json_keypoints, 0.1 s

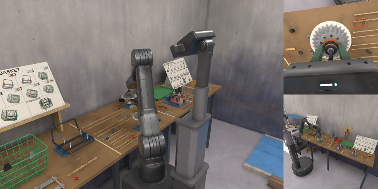R 406 -319 124, 0 0 -100, 2 100 0, 42. Base. Camera -478 690 812, 61 -70 -38, -76 -65 -1
{"arm": {"points": [405.8, -319.2, 244.1, 404.9, -349.9, 124.1, 406.3, -288.4, 124.1]}, "base": [0.0, 0.0, 0.000]}

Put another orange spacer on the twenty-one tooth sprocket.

{"arm": {"points": [406.3, -319.2, 240.3, 405.4, -344.7, 120.3, 406.6, -293.5, 120.4]}, "base": [0.0, 0.2, 0.000]}
